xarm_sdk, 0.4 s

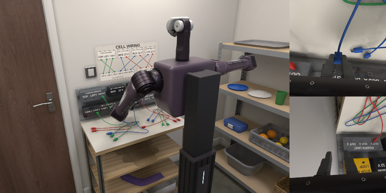R 486 -366 212, 75 15 -64, -19 98 1, 26. L 614 40 93, 53 1 -85, -2 100 0, 15. Base. Camera -782 688 792, 82 -45 -36, -49 -87 -2
right.set_servo_cartesian([486.0, -365.9, 212.0, 179.5, 49.9, -169.4])
right.set_gripper_position(199)
left.set_servo_cartesian([614.3, 40.3, 92.5, 179.9, 31.7, -179.0])
left.set_gripper_position(114)
base.move(0.0, 0.0, 0.0)

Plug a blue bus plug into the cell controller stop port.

right.set_servo_cartesian([486.1, -366.0, 212.1, 179.5, 49.9, -169.5])
left.set_servo_cartesian([656.4, 32.2, 85.2, 179.8, 31.7, -181.1])
left.set_gripper_position(0)
base.move(0.1, 0.0, 0.0)
